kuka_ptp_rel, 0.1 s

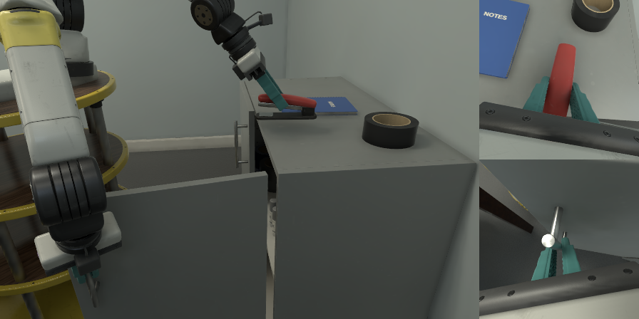R joints -16 79 -32 70 -148 -68 -5, 588 -111 672, -46 11 -88, 23 97 0, 12. L joints -13 43 -40 114 -9 -4 -145, 648 398 878, 44 39 -81, 62 -78 -4, 35. Camera 1101 -267 1114, -60 67 -44, 75 66 -2

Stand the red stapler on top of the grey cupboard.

R: GRIP(0.0)
L: PTP_REL {A1 2.98, A2 0.84, A3 2.49, A4 -2.83, A5 -1.49, A6 0.76, A7 -0.56}
L: GRIP(25.8)
